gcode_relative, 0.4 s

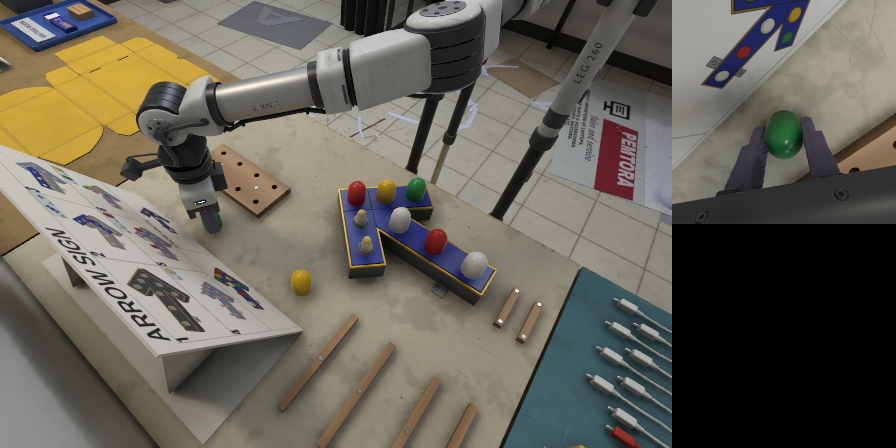R 853 -216 21, -1 1 -100, -48 -88 0, 33. Base. Camera 1030 203 548, -48 -36 -80, -64 77 4

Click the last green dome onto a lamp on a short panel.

G91 G1 X-1.9 Y4.1 Z23.9 A0.0 B0.0 C0.0 S21.7
